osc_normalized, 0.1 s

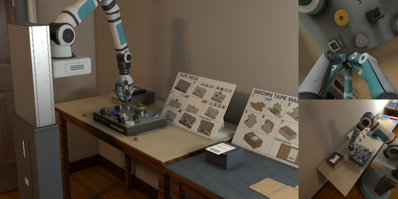R 502 103 899, 0 0 -100, -13 99 0, 17, tips 0 -16 146, 12 -3 146, 9 14 146, -10 14 146, -14 -4 146. Base. Camera -733 -1685 1484, 60 75 -26, 78 -62 0

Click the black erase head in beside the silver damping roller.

[0.035, -0.066, -0.009, -0.004, -0.004, -0.055, 0.97, 0.000, 0.000, 0.000, 0.000, -0.007, 0.000, 0.000, 0.000, 0.000, 0.000, 0.000, 0.000, 0.000, 0.000, 0.000, 0.000, 0.000, 0.000]
